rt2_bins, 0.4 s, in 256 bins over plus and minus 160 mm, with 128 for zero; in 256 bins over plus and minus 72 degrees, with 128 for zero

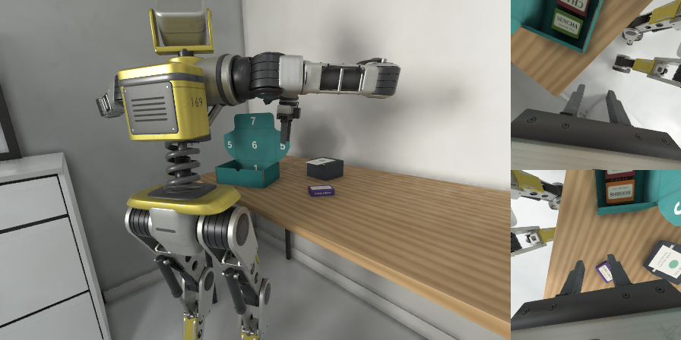R 301 -202 207, 0 12 -99, 100 -1 0, 43. L 312 202 199, -1 -13 -99, -100 -1 1, 40. Base. Camera -561 -407 326, 90 35 -25, 34 -94 -6

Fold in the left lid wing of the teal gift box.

0 176 134 145 170 126 122 145 195 135 121 82 127 132 162 128 128 128
